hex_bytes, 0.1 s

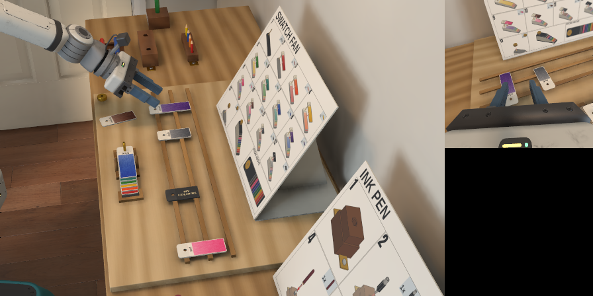R -161 920 1386, 79 61 -3, -5 1 -100, 45. Camera 1003, 0 61 79, 100 0 0

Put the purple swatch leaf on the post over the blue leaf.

7EC79383E8B27F977797B
